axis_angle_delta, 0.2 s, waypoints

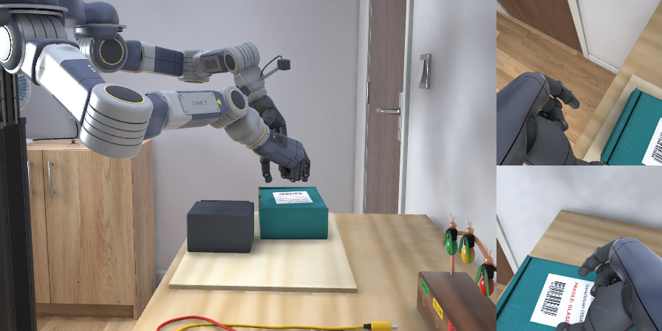R 543 -5 118, 4 57 -82, 100 -2 3, 41, tips 15 9 124, 15 86 126, 6 44 74, -10 40 66, -21 39 59. L 514 148 155, 3 -50 -87, -53 -75 41, 48, tips 15 -4 125, 15 -89 125, 6 -44 74, -10 -40 66, -22 -39 59. Base. Camera 524 -1268 347, -5 99 -16, 100 5 0

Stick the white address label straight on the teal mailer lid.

right position: -1.6 -4.8 1.7; rotation: -0.07 0.08 -0.99 7.2; gripper: 4.7; thumb: 0.0 -0.5 0.0; index: 0.0 0.4 0.0; middle: -0.1 0.0 0.0; ring: 0.0 0.0 0.0; little: 0.0 0.0 0.0
left position: -0.5 0.9 0.5; rotation: 0.30 -0.75 -0.59 8.5; gripper: 4.7; thumb: 0.0 0.0 0.0; index: 0.0 0.0 0.0; middle: 0.0 0.0 0.0; ring: 0.0 -0.1 -0.1; little: 0.0 0.0 0.0
base: 0.0 0.0 0.0
